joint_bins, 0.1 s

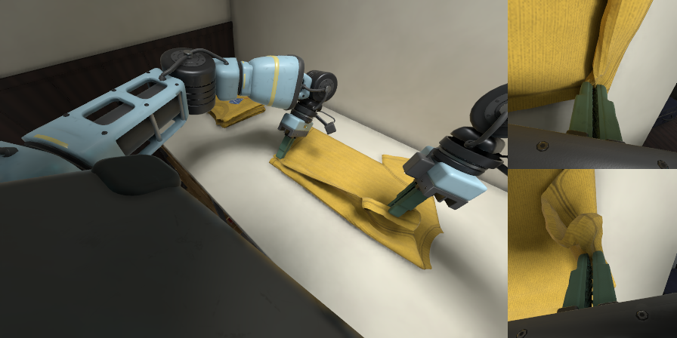R joints 137 24 -105 87 -59 88 -39, 497 -98 95, -32 5 -95, -94 -14 31, 4. L joints 123 23 -101 64 -68 107 -56, 536 196 26, -53 7 -84, -84 12 54, 3. Torso joints 310. Base. Head 38 53. Camera 202 45 422, 48 37 -80, 61 -79 0

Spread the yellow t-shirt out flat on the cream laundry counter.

131 130 127 136 126 124 140 4 128 128 128 128 128 128 128 3 128 128 128 128 128 128
